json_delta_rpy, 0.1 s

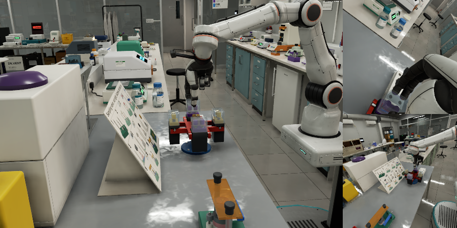R 622 -15 1028, 2 1 -100, -4 -100 -1, 34, tips 21 37 176, 34 92 178, 9 93 177, -15 61 79, -31 59 72. Base. Camera 839 1198 1374, -10 -94 -31, -99 11 -2

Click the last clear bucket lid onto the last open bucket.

{"arm": {"position": {"x": -0.3, "y": 0.2, "z": -5.2}, "grip": 0.15}}
